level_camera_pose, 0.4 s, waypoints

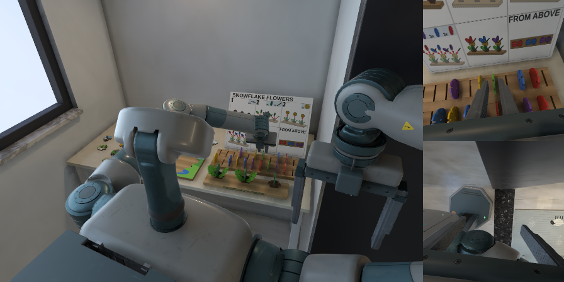R 206 424 346, 0 100 0, 90 0 -44, 128. L 206 758 1090, 17 82 55, 95 0 -30, 22. Base. Camera 845, -3 54 84, 100 5 0
R551606337500600500590500456128 L552690522517582555595500470022 B500500500

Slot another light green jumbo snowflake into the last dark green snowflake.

L553700525
